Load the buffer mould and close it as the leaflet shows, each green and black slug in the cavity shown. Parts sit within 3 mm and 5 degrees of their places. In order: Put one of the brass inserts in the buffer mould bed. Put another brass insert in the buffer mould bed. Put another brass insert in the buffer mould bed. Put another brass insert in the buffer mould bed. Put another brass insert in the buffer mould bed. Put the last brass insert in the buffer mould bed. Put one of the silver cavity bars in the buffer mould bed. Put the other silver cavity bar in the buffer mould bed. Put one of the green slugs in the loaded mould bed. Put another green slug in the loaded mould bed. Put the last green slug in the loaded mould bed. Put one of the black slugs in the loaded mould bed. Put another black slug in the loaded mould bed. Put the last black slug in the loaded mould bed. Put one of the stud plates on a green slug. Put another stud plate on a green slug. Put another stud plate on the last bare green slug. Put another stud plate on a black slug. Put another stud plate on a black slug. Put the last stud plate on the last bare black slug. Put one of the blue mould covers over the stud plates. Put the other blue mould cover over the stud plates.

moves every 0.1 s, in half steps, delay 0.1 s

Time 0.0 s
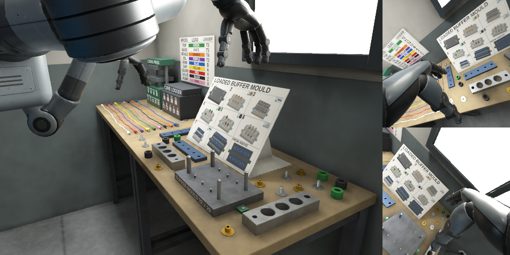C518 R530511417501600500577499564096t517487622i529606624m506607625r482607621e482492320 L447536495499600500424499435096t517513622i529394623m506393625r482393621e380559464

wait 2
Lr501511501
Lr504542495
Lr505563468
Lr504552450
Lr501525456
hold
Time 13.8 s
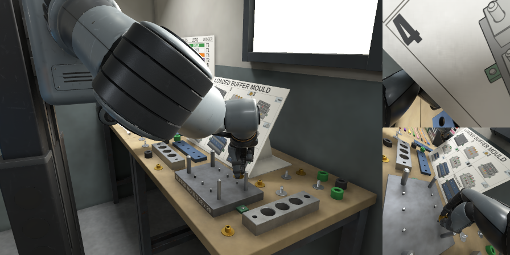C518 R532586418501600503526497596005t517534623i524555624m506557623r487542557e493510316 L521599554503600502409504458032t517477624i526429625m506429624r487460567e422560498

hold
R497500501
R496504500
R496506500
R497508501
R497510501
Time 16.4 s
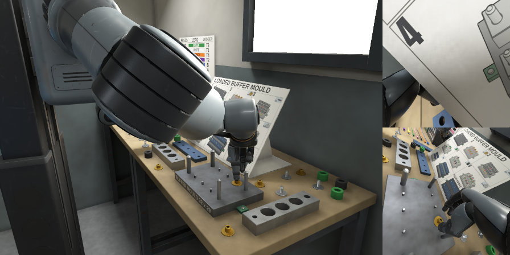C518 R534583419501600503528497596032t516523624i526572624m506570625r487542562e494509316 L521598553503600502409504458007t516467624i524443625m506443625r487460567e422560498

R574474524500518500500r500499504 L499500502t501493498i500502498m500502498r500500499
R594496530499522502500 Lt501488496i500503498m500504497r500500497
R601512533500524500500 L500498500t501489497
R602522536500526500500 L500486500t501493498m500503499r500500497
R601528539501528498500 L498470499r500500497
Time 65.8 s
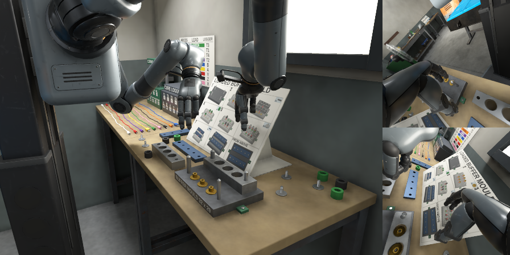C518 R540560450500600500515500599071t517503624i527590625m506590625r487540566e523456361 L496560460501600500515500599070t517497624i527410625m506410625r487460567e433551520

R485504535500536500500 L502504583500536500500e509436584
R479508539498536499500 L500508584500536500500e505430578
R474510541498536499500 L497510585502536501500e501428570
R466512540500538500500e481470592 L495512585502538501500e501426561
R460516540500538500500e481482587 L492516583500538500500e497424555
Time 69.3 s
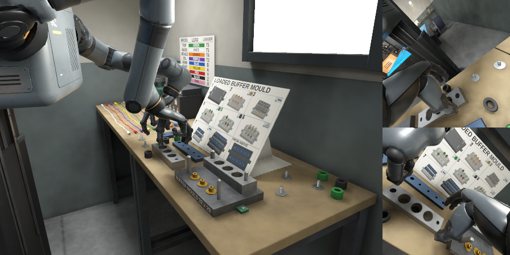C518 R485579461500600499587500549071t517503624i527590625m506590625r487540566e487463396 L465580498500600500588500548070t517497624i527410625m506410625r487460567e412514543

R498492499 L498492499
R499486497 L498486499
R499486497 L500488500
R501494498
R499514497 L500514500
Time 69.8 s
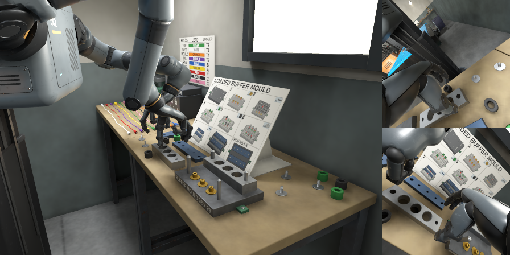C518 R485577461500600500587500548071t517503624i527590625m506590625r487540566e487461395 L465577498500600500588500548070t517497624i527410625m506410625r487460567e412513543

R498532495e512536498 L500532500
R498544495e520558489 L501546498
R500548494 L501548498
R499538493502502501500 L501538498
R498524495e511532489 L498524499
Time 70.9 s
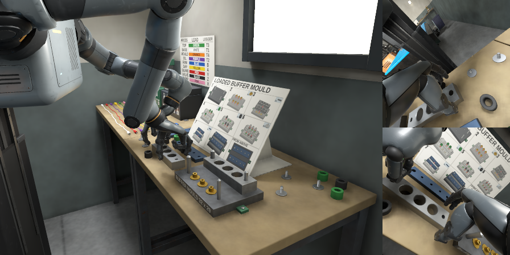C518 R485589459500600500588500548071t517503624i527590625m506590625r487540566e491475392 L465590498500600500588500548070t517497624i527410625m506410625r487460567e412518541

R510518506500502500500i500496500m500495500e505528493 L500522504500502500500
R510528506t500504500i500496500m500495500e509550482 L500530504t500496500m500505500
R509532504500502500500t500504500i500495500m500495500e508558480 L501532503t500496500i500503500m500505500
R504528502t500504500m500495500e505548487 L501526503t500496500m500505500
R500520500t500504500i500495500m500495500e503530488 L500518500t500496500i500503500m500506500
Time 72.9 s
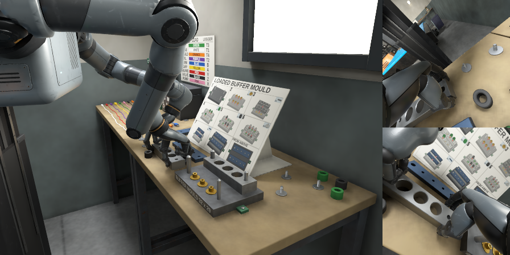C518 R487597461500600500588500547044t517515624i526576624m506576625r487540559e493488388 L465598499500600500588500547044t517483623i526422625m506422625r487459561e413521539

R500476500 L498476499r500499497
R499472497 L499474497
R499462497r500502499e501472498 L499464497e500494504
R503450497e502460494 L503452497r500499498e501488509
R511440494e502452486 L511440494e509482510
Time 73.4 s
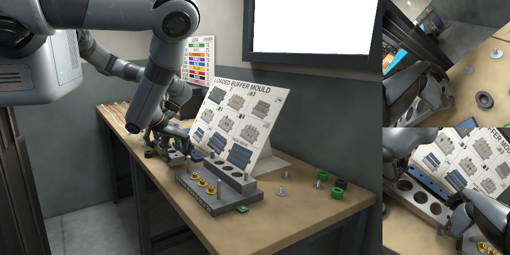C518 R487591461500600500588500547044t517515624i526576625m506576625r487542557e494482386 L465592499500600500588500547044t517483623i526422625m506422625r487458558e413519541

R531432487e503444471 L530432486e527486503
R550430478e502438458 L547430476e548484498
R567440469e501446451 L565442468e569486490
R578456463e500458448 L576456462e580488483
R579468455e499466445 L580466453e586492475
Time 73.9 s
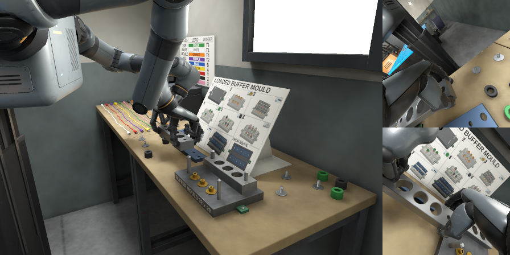C518 R499576456500600500588500547044t517515624i526576625m506576625r486543556e494469375 L477577494500600500588500547044t517483624i526422625m506422625r486458556e426515539

R574472446e498472443 L573472444e584490470
R557474430e494476435 L555476430e574490468
R537478416e491478427 L537478416e565500464
R515484407e488496408 L513484406e549512464
R500486405e482520387 L499486402e538516466
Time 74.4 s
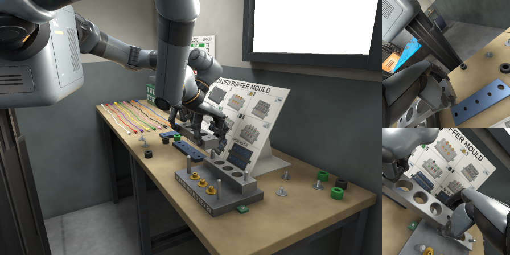C518 R515571438500600500588500547044t516515624i526576625m506576625r486543556e492464355 L494572476500600500588500547044t517483624i526422625m506422625r486458556e445515529

R492492404e473528383 L493490402e534518464
R495492403e462526387 L493490402e537518459
R500494407e453526394 L497494403e539516453
R505496409e446516406 L503496408
R508500419 L509500421
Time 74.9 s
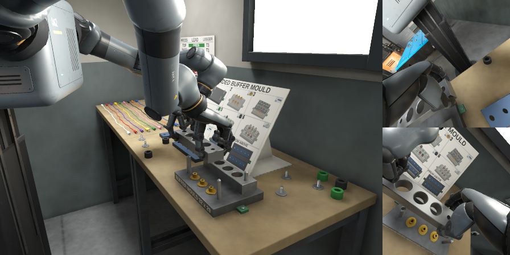C518 R515570413500600500588500547044t516515624i526576625m506576625r486543556e481471325 L493571450500600501588500547044t518483624i526422625m506422625r486458556e455520517

R509504437 L509502437
R505506461e473512465 L505506461497498501500
R503504482e484516481 L503506482
R500500496 L500502496
hold
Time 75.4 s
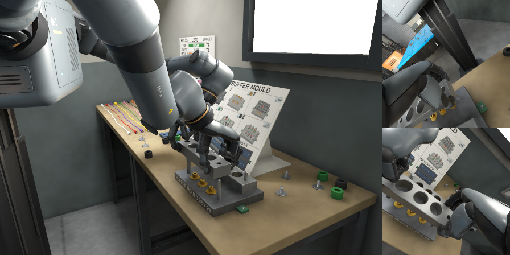C518 R517573400500600500588500547044t516515624i526576625m506576625r486543556e475474317 L496574438499600500588500548044t517483624i526422625m506422625r486458556e459522510

R497492501
L496494498
hold
R498494499
L496492500
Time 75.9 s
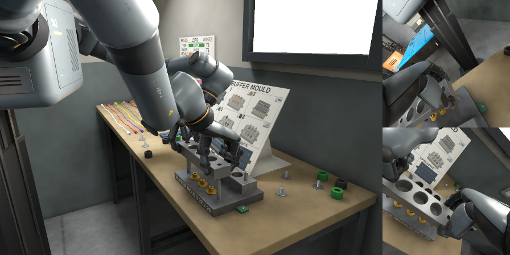C518 R517573400500600500588500547044t516515624i526576625m506576625r486543556e475474317 L496574438500600500588500548044t517483624i526422625m506422625r486458556e459522510

hold
Rt505531492
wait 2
R497492501 L497496501500502500500
R498492504496502498500 L498498504498504499500
R498494506494504498500 L501500507496504498500
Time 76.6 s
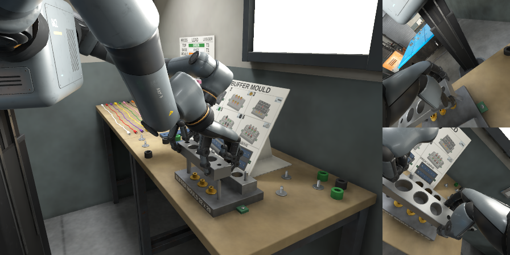C518 R517573400500600500588500547044t516515624i526576625m506576625r486543556e475474317 L496574438500600500588500547044t517483624i526422625m506422625r486458556e459522510

R498498506 L501502507496502498500
R498500504 L498504504
R497504501 L496504500
R496504500 L496504498
R496504500 L496504498
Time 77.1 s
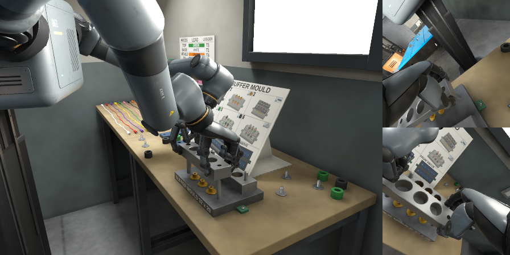C518 R517575401500600498589501546044t516515624i526576625m506576625r486543556e477475319 L496577439500600498589501546044t517483624i526422625m506422625r486458556e459523510

R497502501 L496504500t501470492
R497504501 L497506501
R497504501 L497506501
R497504501 L496504498
R497504501 L496504500
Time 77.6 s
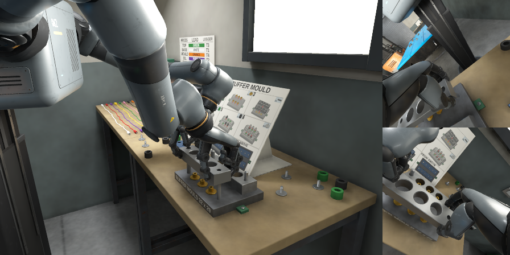C518 R517578401500600498589501546044t516515624i526576625m506576625r486543556e478477319 L496580439500600498589501546044t517483624i526422625m506422625r486458556e458524510

R497502501 L496504500
R497502503 L496504500
R497502503 L496504500
R497504501 L496504500
R496504500 L497506501
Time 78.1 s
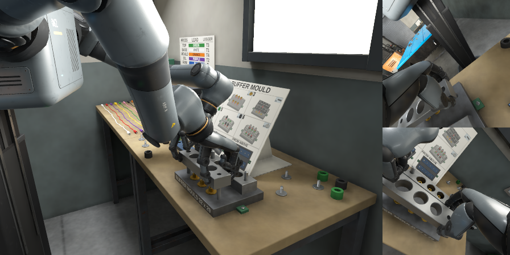C518 R517580401500600498589501546044t516515624i526576625m506576625r486543556e479479320 L496582439500600498588501547044t517483624i526422625m506422625r486458556e458525509

R495504502 L497506501
R497502503 L496504500
R497504503 L496502500
R497504503 L496504500
R497504503 L496506500
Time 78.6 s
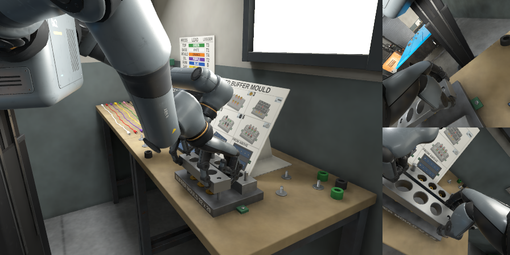C518 R517583401500600498589501546044t516515624i526576625m506576625r486543556e479481320 L496585439500600498588501547044t517483624i526422625m506422625r486458556e457526509

R495502502 L496506500
R495502502 L496504500
R497504503 L496504500
R497504503 L496504500
R495504502 L497506501
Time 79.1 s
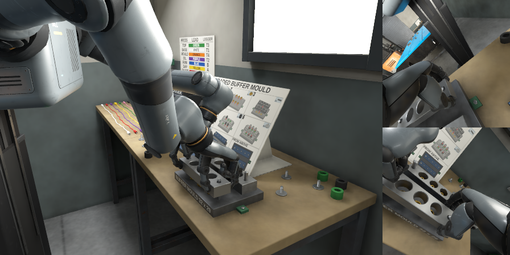C518 R517586401500600498589501545044t516515624i526576625m506576625r486543556e480484321 L496588439500600498588501547044t517483624i526422625m506422625r486458556e457527508

R495502502e504500506 L497506501
R497502503 L496504500
R497504503 L496504500
R497506503 L497504501
R497504503 L497504501
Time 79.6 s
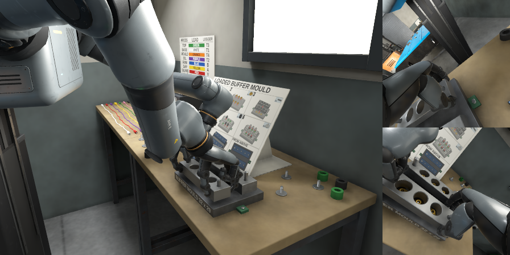C518 R517589401500600498589501545044t516515624i526576625m506576625r486543556e481485322 L496591439500600498589501547044t517483624i526422625m506422625r486458556e457528507

R495500502 L496502500
hold
hold
R497496503t505528494i499486498m500486496 Lt502472493i499514498m500514495
R497502503t502513498i500494499m500493498 L497502501t501487498i500506499m500507498
Rt500500499i500501500m500501500 Lt500501500i500499500m500500501
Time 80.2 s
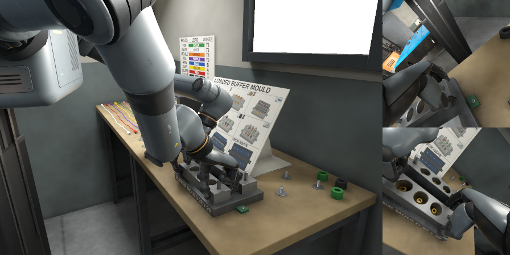C518 R517590401501600498589500546044t516515624i526575625m506576625r486543556e481486322 L496592439501600498589500547044t517483624i526422625m506422625r486458556e457528507

Rt500499500 Lt500501500m500499500
Rt500499500i500502500m500502500 L497502501t500501500i500498500m500498500
Rt501499500i500502500m500502500 Lt500501500i500498500m500498500
Rt501497500i500504500m500504500 Lt500503500i500496500m500496500
R498498499t501492500i501508500m500508500r500498504 L500498500t500509500i501492500m500492500r500501504
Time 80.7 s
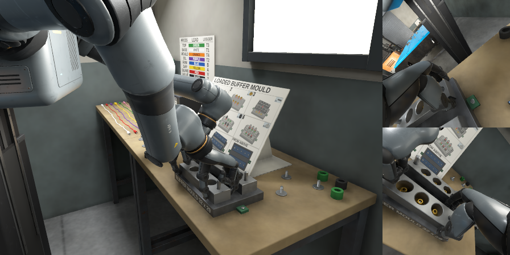C518 R517590401501600498589500546050t516512623i526578625m506579625r486543556e481486322 L496592439500600498589501546050t516487624i527420625m506420625r486458556e457528507

R498488499t500495500i501506500r500499505 L500486500i500495500m500495500r500502506
R499474497t500498500m500504500r500499505 L499474502t500504500r500502507
R501458492i500501500r500499506 L497460507500494500500r500501506
R503446482500504500500r500499505 L495454513500484500500t500498500r500500504
R511450459500508500500r500499504e469454470 L487460525500470500500r500500503
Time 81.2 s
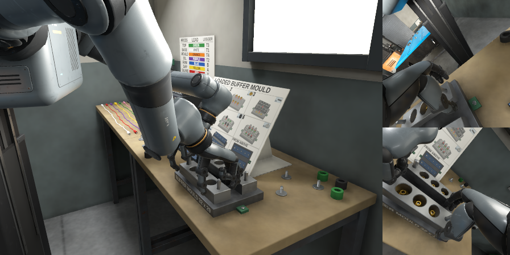C518 R517584400501600498589500545062t517507623i527585625m506586625r487540564e478481319 L495586440501600498587501549063t517493624i527414625m506414625r487460565e456526511

R523462438500512500500r500500502 L481472535500456500500
R547478428502520501500 L478484543499448502500e439492570
R567490426502526501500 L478490547499444502500
R586494429500528500500 L479494550499442502500
R591494436500530500500 L482494553499442502500
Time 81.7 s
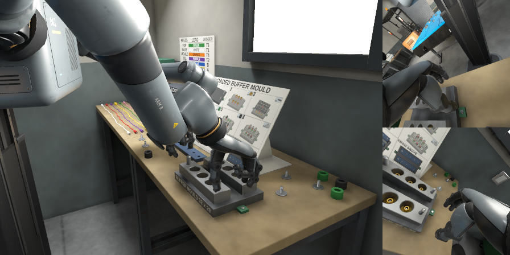C518 R528577383500600499596500529062t517507623i527585625m506586625r487540566e471475313 L490580450501600499558500582062t517492624i527414625m506414625r487460567e439524528

R592492441500530500500e514490514 L484492559500442500500
R591488442501528498500e517490518 L488490564500442500500
R584488448501524498500 L493488569499442502500
R573494454501522498500 L499486575499444502500
R552500468501516498500 L504484580500444500500
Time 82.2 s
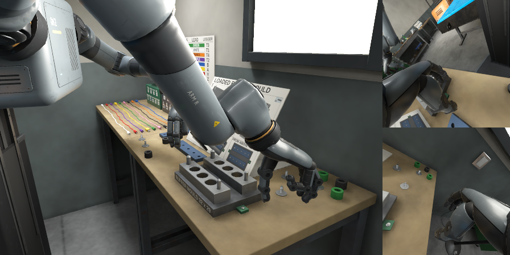C518 R552574368500600500600500505062t517507623i527585625m506586625r487540566e475473317 L487578467501600500506500600062t517492624i527414625m506414625r487460567e417516541

R532506481500510500500 L509482584500442500500
R514504493 L511480589499442502500
R503500499 L512478592499442502500e447428519
L509476588500442500500e451418514
L504474580500444500500e458412508
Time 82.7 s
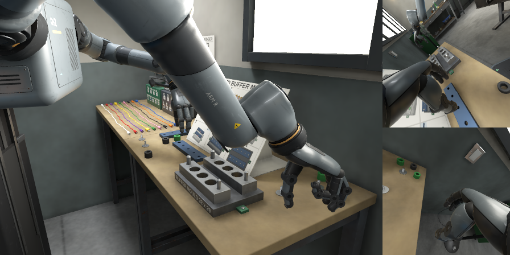C518 R558575364500600500600500498062t517507623i527585625m506586625r487540567e477474318 L489573490500600500454500589062t517492624i527414625m506414625r487460567e401498547

L493474569500444500500
L484474554500444500500
L476478531500456500500
L476484510500468500500
L477486499498476499500e514408471
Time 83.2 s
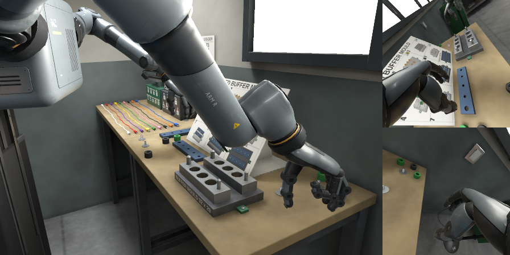C518 R558575364500600500600500498062t517507623i527585625m506586625r487540567e476474318 L486566505500600501418500558062t517492624i527414625m506414625r487460567e397467544

L473486497497478501500e501436477
L468486498497478501500
L464488492497476501500
L463488489499476502500
L463490491499476502500e481472483
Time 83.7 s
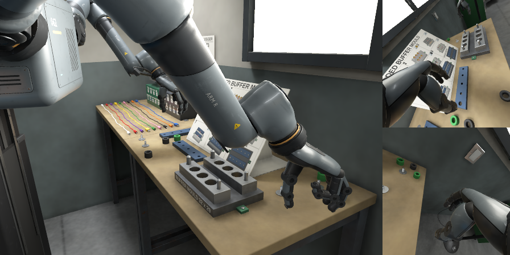C518 R558575364500600500600500498062t517507623i527585625m506586625r487540567e477474318 L479562504500600500408500539062t517492624i527414625m506414625r487460567e392457540

L469496491499478502500e492470484
L473504493499482502500e499476487
L484504496497490501500e501486492
Le501494498
L497500501
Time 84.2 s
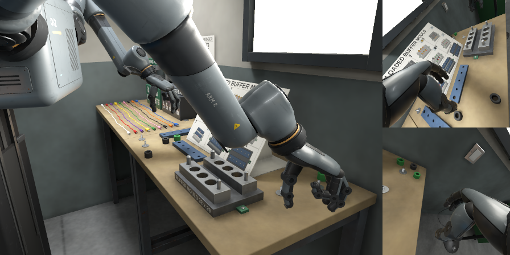C518 R558575364500600500600500498062t517507623i527585625m506586625r487540567e477474318 L472561502500600500403500524062t517492624i527414625m506414625r487460567e392452537

L500500500500500500500
L500500500
hold
B506500506
R500500500 B519500520
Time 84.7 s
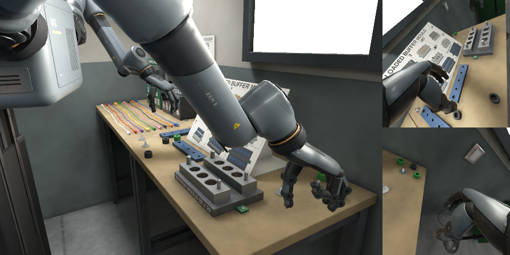C518 R559575364500600500600500498062t517507623i527585625m506586625r487540567e478474319 L472561502500600500403500524062t517492624i527414625m506414625r487460567e392452537

B535501538
R510506506 L508504506 B547502551
B552503555
R506504507 B549502550
B539502539
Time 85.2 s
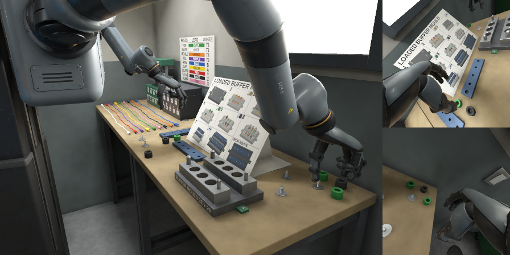C518 R589576399499600500599501515062t517507623i527585625m506586625r487540567e516474340 L481562520499600500400499507062t517492624i527414625m506414625r487460567e394452540

L491496496 B523501522
R490492492
R491494490 L495494491
hold
L501500498
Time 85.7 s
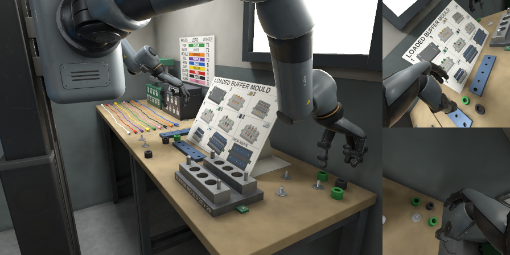C518 R594575407500600500598500519062t517507623i527585625m506586625r487540567e524474345 L481561524500600500400500503062t517492624i527414625m506414625r487460567e396452541

hold
hold
hold
hold
hold
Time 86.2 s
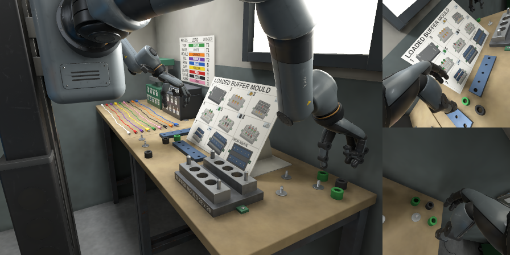C518 R594575407500600500598500519062t517507623i527585625m506586625r487540567e524474345 L482561524500600500400500503062t517492624i527414625m506414625r487460567e396452541

hold
hold
L501504498500502500500
L500508494500506500500
L503514488499508502500
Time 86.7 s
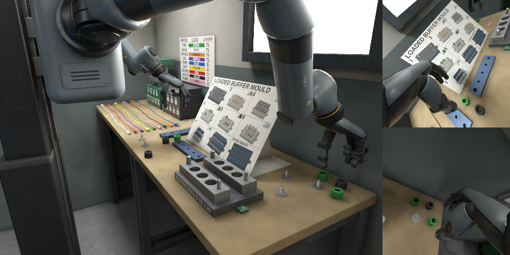C518 R594575407500600500598500519062t517507623i527585625m506586625r487540567e524474345 L482562523500600500400500505062t517492624i527414625m506414625r487460567e396453542

L506520485499510502500
L508526482499514502500
L508530480497516501500
L507532479498514499500
L506532481499512497500
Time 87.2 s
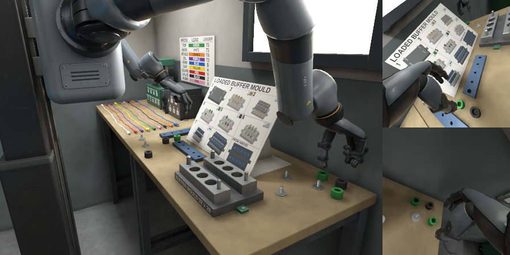C518 R594575407500600500598500519062t517507623i527585625m506586625r487540567e524474345 L484570518498600498402499518062t517492624i527414625m506414625r487460567e399462547

L504532484497510497500
L504532491497508497500
L502530501499506497500e475556507
L496528509500504496500e465554501
L490526520500500496500e459550494
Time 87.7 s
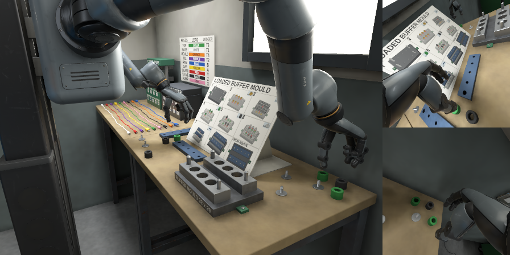C518 R595575407500600500598500519062t517507623i527585625m506586625r487540567e524474345 L484578517500600496403501525062t517492624i527414625m506414625r487460567e394477550

L487522527502496496500e461540490
L483520530503496499500e460532488
L481516531504496500500e459526485
L481514529504496500500e467520486
L484510524504496500500e474510489
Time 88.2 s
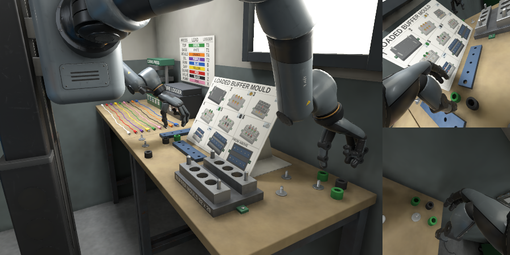C518 R594575407500600500598500519062t517507623i527585625m506586625r487540567e524474345 L480583524502600498402502522062t517492624i527414625m506414625r487460567e384485547

L489506517e484508491
L494504508502498501500
hold
L500500500
hold
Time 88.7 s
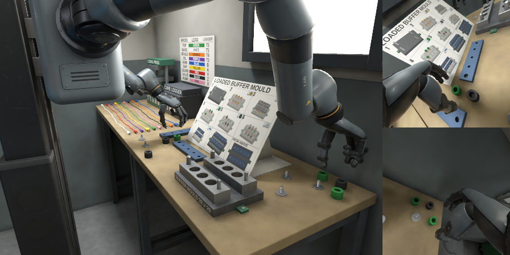C518 R594575407500600500598500519062t517507623i527585625m506586625r487540567e524474345 L478584527502600500402502521062t517492624i527414625m506414625r487460567e382486546

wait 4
L502500501
hold
hold
hold
R500512500t500506500i500495500m500495500 L500506500500498500500t500496500i500505500m500505500
R501530503 L500514500500496500500
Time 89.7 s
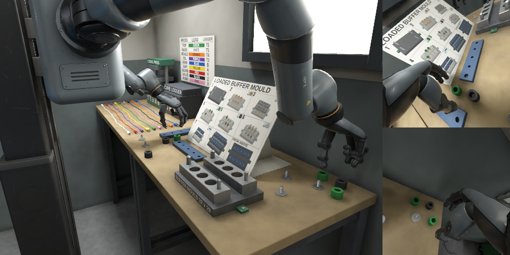C518 R594575407500600500598500519062t517507623i527585625m506586625r487540567e524475345 L478584527502600500402502520061t517492624i527414625m506414625r487460567e382487546

R501552503501500498500t500501500i500499500m500499500 L501526498498494499500t500496500i500505500m500505500
R503566503500500496500t500507500i500497500m500497499r500500499 L501532498498494499500i500501500m500502499
R501558503t500502500i500499500m500498500r500500501 L501528498500496500500t501491500i500504500m500505499r500500498
R499538502501500498500t500505500i500497500m500497500r500500499 L501520498t500499500i500501500m500501500r500499500
R500518500t500499500i500499500m500499500r500500501 Lt500494500i500504500m500503500r500500499
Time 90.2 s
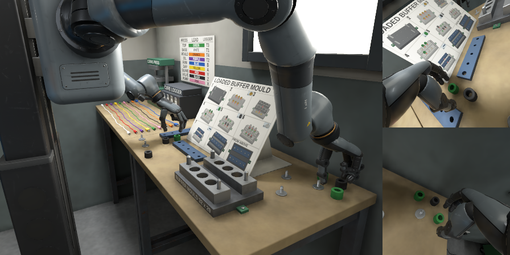C518 R595589408502600500598499519049t517515623i527580625m506580625r487540567e526485348 L478591526502600499401502516047t517485624i526421625m506422624r487460566e380496544

Ri500501500 Lt500503500i500499500m500498500r500500501
Rt500498500i500501500m500501500 Lt500502500m500498500
L500500500
R500500500t500503500i500497500m500497500
R506504502t500505500i500495500m500495500
R510510502t500505500m500495500
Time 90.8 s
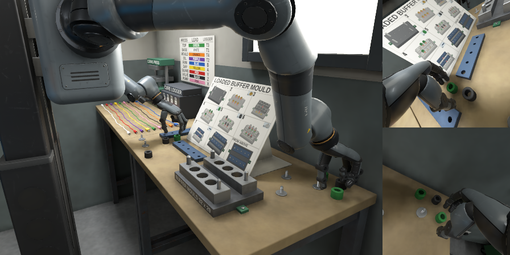C518 R595591408502600500598498519047t517515623i526579625m506578625r487540567e527487348 L478592526502600500401502516049t517486624i527420625m506420624r487460567e380497544

R510518502t500504500i500495500m500495500e505510513
R508522501t500504500i500495500m500495500e507516514
R506520500i499495500m500495500e504514510
R503514499t500504500i499495500m500495500
Rt500504500i499495500m500495500
